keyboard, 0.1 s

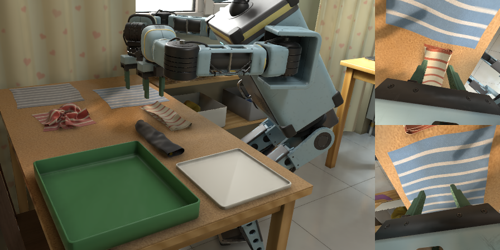R -184 459 1443, 1 100 -1, -86 1 -51, 62. L -101 447 1303, 1 100 -1, 85 -1 52, 49. Base. Camera 506, 2 40 92, 100 -5 0

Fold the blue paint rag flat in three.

R> a3 r1 w11 x9 L> a5 f1 w16
